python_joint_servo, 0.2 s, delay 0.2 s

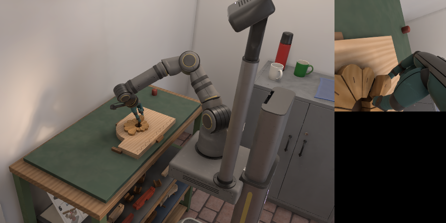R joints -150 -45 -120 102 -68 97 115, 436 -3 75, -35 -12 -93, 32 -95 0, 25, tips 13 13 105, 12 63 106, 5 37 56. Torso joints 569. Base. Camera -276 1124 948, 38 -76 -53, -87 -49 7
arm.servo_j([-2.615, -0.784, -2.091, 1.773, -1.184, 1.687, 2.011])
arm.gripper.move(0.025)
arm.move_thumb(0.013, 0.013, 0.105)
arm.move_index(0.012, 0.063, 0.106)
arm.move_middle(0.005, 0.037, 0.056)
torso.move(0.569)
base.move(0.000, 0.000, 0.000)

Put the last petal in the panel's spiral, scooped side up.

arm.servo_j([-2.636, -0.805, -2.101, 1.777, -1.190, 1.682, 2.040])
arm.gripper.move(0.010)
arm.move_thumb(0.013, 0.017, 0.104)
arm.move_index(0.013, 0.058, 0.104)
